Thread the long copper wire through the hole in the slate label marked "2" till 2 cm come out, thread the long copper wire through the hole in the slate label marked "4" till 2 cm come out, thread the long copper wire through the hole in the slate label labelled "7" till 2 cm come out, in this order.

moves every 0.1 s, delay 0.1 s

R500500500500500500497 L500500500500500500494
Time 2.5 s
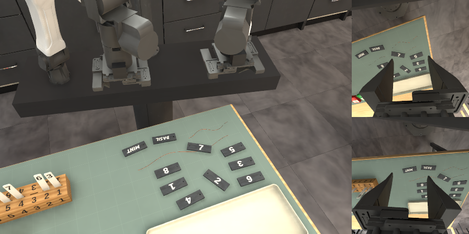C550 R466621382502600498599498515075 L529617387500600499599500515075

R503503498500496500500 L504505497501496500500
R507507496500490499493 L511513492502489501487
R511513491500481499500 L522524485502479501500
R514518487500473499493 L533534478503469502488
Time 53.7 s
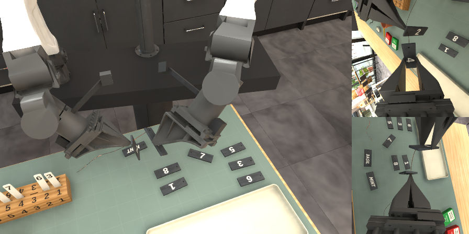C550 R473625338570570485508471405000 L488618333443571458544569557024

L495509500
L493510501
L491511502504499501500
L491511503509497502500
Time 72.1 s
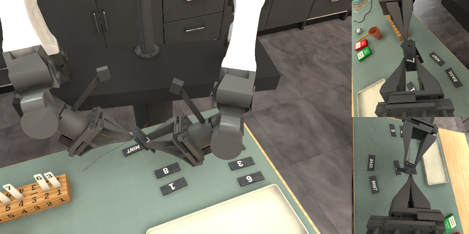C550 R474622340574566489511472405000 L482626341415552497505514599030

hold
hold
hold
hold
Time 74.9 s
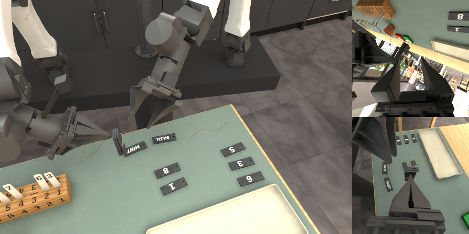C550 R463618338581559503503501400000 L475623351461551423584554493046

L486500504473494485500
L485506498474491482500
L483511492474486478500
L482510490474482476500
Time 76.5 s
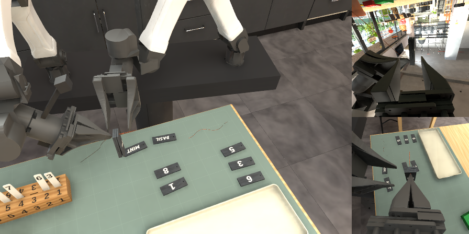C550 R463618338581559503503501400000 L465625346504499400600501504043

L504504479500493500500
L505504479
L503504483
L501505487501500499500
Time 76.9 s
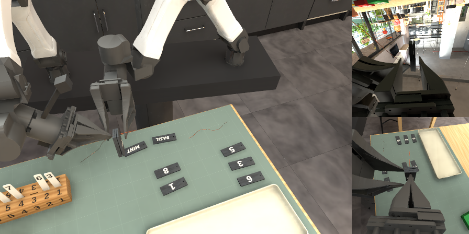C550 R463618338581559503503501400000 L465625340511498401599502511037

L499505493
L499505496501501500463
hold
hold
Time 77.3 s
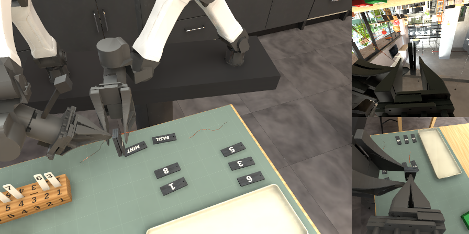C550 R463618338581559503503501400000 L465625337511498401599502511035

hold
hold
hold
hold
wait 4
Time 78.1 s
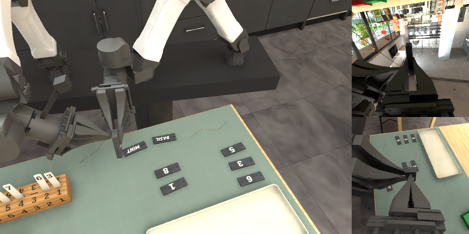C550 R463618338581559503502501400000 L465625337511499401599502511011

hold
hold
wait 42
R502496500500499498520 L498502499
R501496501500499499500 L498501500500501500500
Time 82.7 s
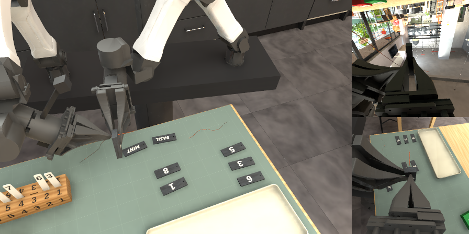C550 R463618338581559503503501400000 L465625337511499401599502511011

R497490500499500498500 L498500500
R494483499498500497500 L499500499500501501500
R486477498497500498500 L507501501504498503500
R477476497496502499517 L513502504509496506500
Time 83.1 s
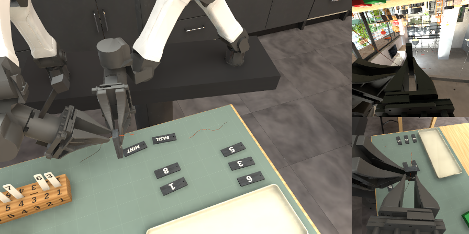C550 R462617338581558503502502400020 L466625337512499401599502512011

R462487497497509502500 L524501506515493511500
R450501496497515505516 L532498506519490516500
R441512494497520507500 L540499508522487519500
R439516490497522507516 L542499509524486520500
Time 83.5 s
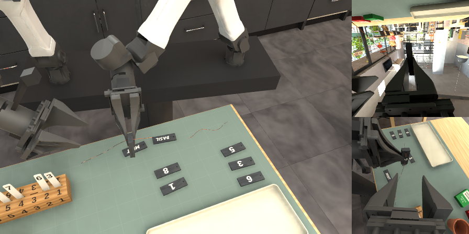C550 R447615336578561491489499401053 L474631340519524405597510522011

R440516489498523506500 L543500511525485520500
R442515491498522506506 L542500512524485520500
R453511494498518505500 L540501512524485519500
R466508496498513504500 L537501511523486518500
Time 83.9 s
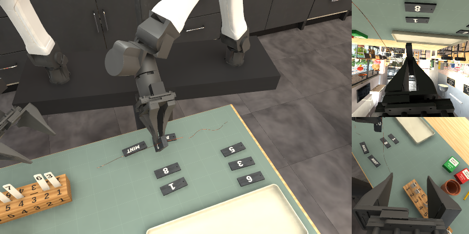C550 R425621332568567469463495407075 L491636345526559424587519545011

R480504497 L535502510523486518500
L533505510523486518500
R496500500 L526514508523486517500
L519524506523487516500
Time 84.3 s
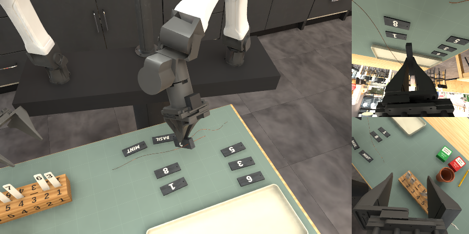C550 R419623331564567463456493410075 L504641350522585452574517565011

L513532504523487515500
L511534505523488514500
L510532505522488513500
L509528504520489512500
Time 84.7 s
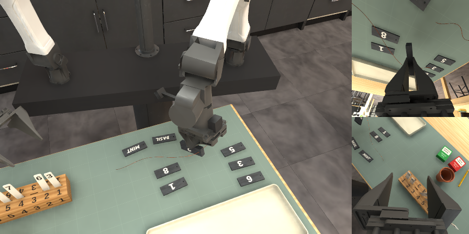C550 R419623331564567463456493411075 L509652353510598482560509579011

L507522503517490510500
L506515502512493508500
L504508500507496505500
L502504499
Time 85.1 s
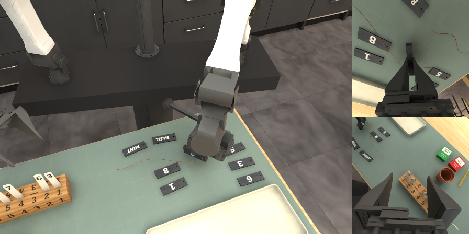C550 R419623331564567463456493411075 L511659354499600501551500586011

hold
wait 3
L501505499501499501500
L502508498501499502500
L503510498
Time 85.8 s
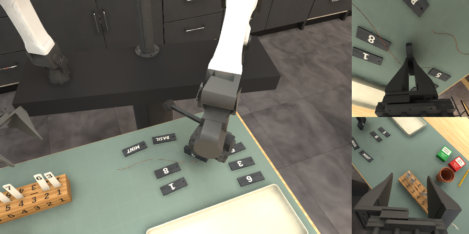C550 R419623331564567463456493411075 L511660354498600502551499586011

L503511498
L503512500
L502512502502500501500
L501513502
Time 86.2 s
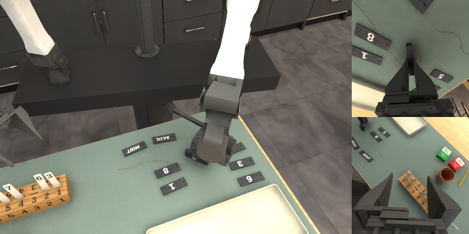C550 R419623331564567463456493411075 L512662353496600502550500587011

L501514502
L502515502
L502516502
hold
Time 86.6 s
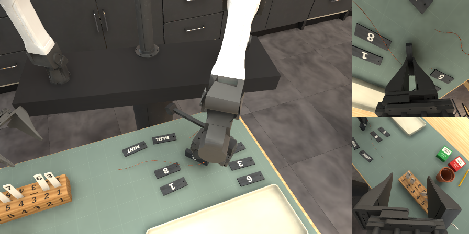C550 R419623331564567463456493411075 L512662353495600502550501587011

L501516503502500499510
L502516503502500499505
L503516502
hold
